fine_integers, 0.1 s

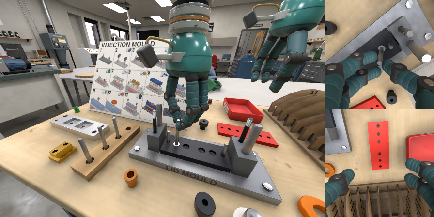R 465 -232 1015, 1 0 -100, 94 -34 1, 70, tips 0 -44 145, 12 43 147, -12 43 147. L 393 -27 948, -7 1 -100, 84 54 -6, 2, tips 0 11 145, 12 -11 147, -12 -5 145. Base. Head 2 27. Camera 200 3 1070, 89 3 -45, 4 -100 0
46485,-23208,101549,25756,17976,149,6989,0,-4409,14514,1152,4304,14672,-1151,4275,14673,39332,-2711,94775,-14714,-27023,449,246,0,1145,14480,1151,-1141,14697,-1152,-480,14482,0,0,0,365,4714

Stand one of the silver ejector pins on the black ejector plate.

46470,-23205,101599,25751,17974,159,7020,0,-4434,14514,1152,4338,14674,-1152,4308,14674,39418,-2309,98375,-14728,-27032,453,1926,0,1945,14480,1151,-1941,14597,-1152,-1780,14583,-2,16,0,360,4711
